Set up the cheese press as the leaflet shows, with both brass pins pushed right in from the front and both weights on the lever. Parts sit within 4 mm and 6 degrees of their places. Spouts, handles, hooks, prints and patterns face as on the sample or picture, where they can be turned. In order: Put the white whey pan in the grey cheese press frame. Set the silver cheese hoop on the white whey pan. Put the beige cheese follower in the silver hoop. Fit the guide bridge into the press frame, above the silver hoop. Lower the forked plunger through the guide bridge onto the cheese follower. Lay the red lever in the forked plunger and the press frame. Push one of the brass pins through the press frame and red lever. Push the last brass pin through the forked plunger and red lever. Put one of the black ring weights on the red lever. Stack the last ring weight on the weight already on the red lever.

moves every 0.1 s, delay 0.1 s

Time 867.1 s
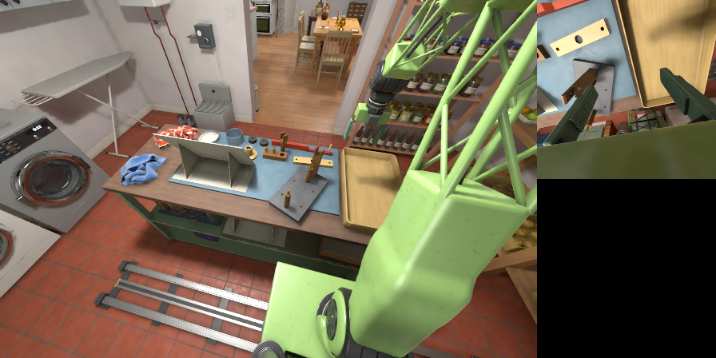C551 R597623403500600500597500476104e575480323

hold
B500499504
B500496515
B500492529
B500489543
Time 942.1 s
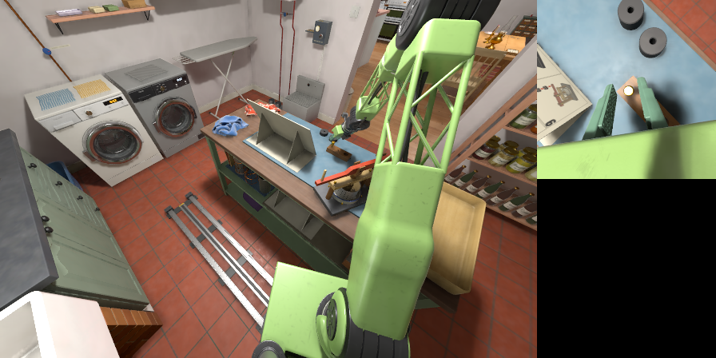C551 R596672465486586548596500528034e589520374

R500517500
R500514500
R500508499
hold
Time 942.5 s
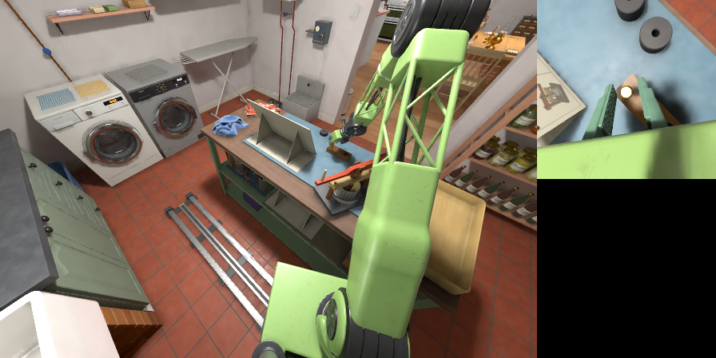C551 R596678464486586548596500528034e590524377

hold
R500500501500500500475
hold
R500500500
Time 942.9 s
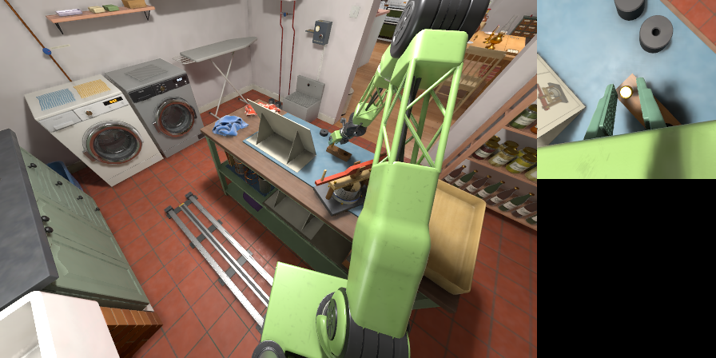C551 R596678465486586548596500528020e590524377

hold
hold
hold
hold
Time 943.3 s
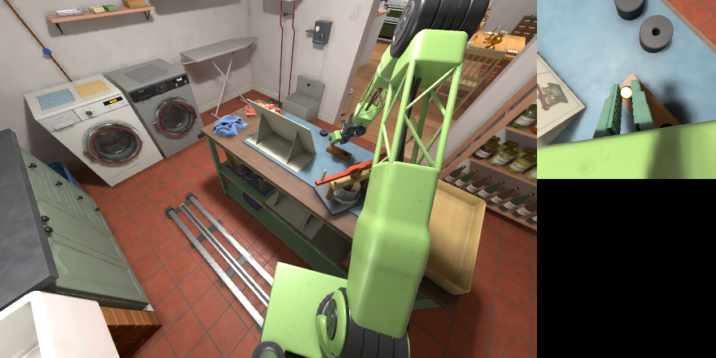C551 R596678464486586548596500528016e590524377

hold
R500488500
R500477500
R500473498499500499500
R500476498497500499500
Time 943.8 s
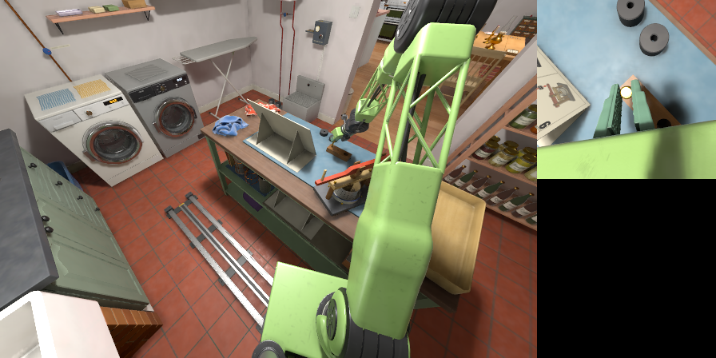C551 R596670464486587548596500528016e588519373

R499481495495500499500
R499489492494500498500
R498495492493499497500
R498496491493499497500
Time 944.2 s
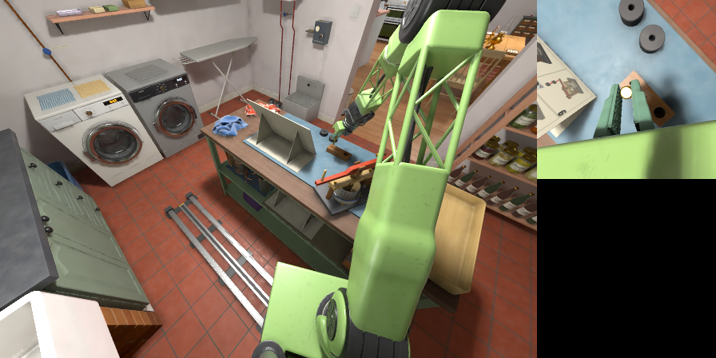C551 R595664461488591540596500529016e586514369

R498496490493500498500
R498496489493500498500
R498496487491499497500
R497495484490499496500
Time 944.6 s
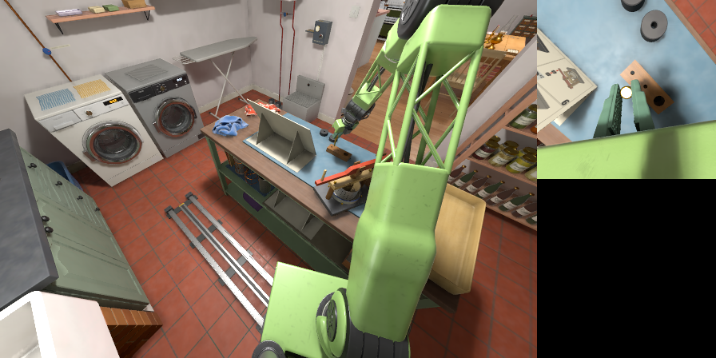C551 R594663456492595529596499530016e583512367

R497495482489500496500
R497494478486500495500
R496493474483499494500
R495493472482499494500
